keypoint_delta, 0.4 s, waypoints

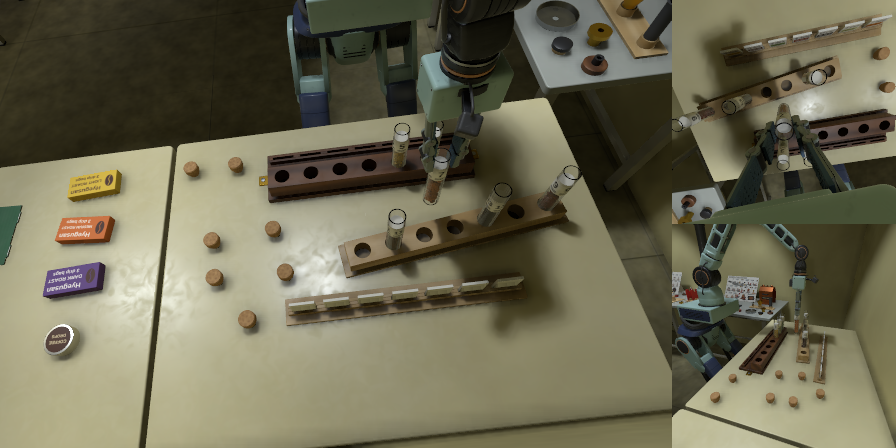R 130 516 367, 1 100 -1, -98 1 -18, 29. Base. Camera 728, -7 90 44, 100 8 0

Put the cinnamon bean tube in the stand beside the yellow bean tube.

R389509600472501495528501509 B500500500
